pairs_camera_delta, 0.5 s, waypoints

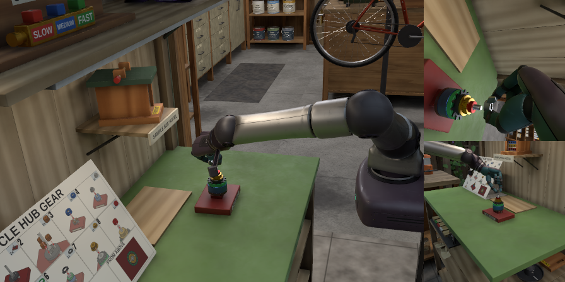R 2 60 1410, 31 42 85, -91 -13 40, 6, tips 15 30 124, 16 59 126, 6 45 62, -10 42 56, -22 42 51. Base. Camera 770, -7 -91 -40

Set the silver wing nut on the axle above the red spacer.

position x=+6 y=+2 z=+4 rotation rx=+0.1 ry=+0.9 rz=+0.3 grip=-6 thumb thumb_x=+1 thumb_y=+10 thumb_z=-2 index index_x=+1 index_y=-10 index_z=-3 middle middle_x=+0 middle_y=+0 middle_z=+0 ring ring_x=-1 ring_y=+0 ring_z=+0 little little_x=+0 little_y=+0 little_z=+0 | base forward=+0 left=+0 turn_left=+0.0
